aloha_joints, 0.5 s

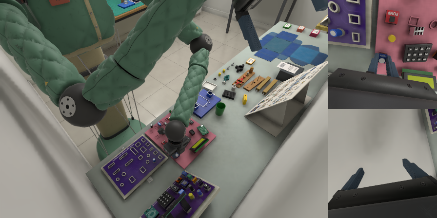R joints 67 -4 -49 93 -4 -116 -41, 863 150 1493, 78 -27 -57, -58 4 -81, 110. L joints 40 31 -74 94 46 -81 60, 664 78 811, 0 0 -100, 1 100 0, 21. Torso joints 946. Camera 982 -190 1649, -53 37 -76, 62 78 -6
[0.694, 0.533, -1.291, 1.633, 0.806, -1.411, 1.047, 0.19, 1.169, -0.076, -0.851, 1.627, -0.070, -2.032, -0.712, 1.00, 0.946]

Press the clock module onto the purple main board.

[0.696, 0.537, -1.282, 1.699, 0.806, -1.461, 1.093, 0.00, 1.169, -0.075, -0.850, 1.628, -0.070, -2.032, -0.712, 1.00, 0.946]
